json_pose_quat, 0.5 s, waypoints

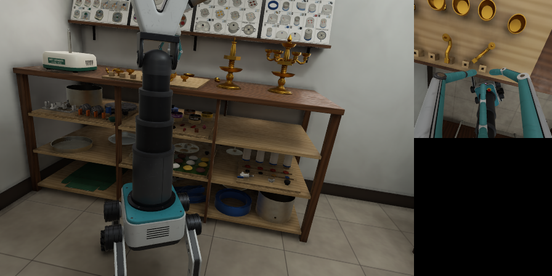R 449 -146 910, 4 8 -100, -74 -67 -8, 37, tips 0 -25 199, 22 13 200, -21 12 199. Base. Camera -947 173 1016, 87 -36 -33, -35 -93 10
{"arm": {"position": [0.449, -0.146, 0.910], "rotation": [0.046, -0.912, 0.407, -0.001], "gripper": 0.037, "thumb": [0.000, -0.025, 0.199], "index": [0.022, 0.013, 0.200], "middle": [-0.021, 0.012, 0.199]}, "base": [0.000, 0.000, 0.000]}

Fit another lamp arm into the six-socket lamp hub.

{"arm": {"position": [0.504, -0.174, 0.876], "rotation": [0.104, -0.817, 0.546, 0.154], "index": [0.022, 0.013, 0.199]}, "base": [0.000, 0.000, -0.001]}
